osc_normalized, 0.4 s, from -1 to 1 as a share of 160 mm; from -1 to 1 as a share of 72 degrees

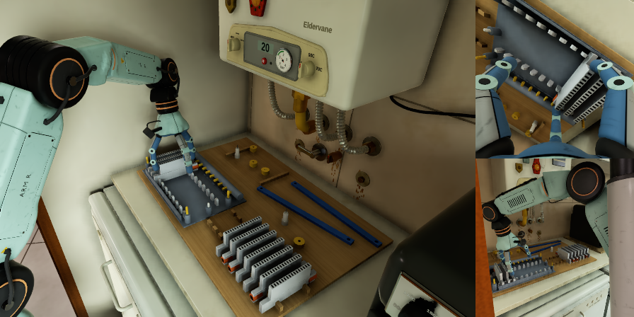R 437 205 78, -1 -27 -96, 4 96 -27, 123, tips 0 -72 147, 57 37 148, -57 37 148. Base. Camera 119 -526 580, 50 69 -53, 82 -58 1

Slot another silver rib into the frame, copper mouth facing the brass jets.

[0.007, -0.200, 0.151, 0.000, 0.000, 0.000, -0.79, 0.000, 0.000, 0.000, 0.033, 0.001, -0.006, -0.030, -0.006, -0.008, 0.000, 0.000, 0.000]
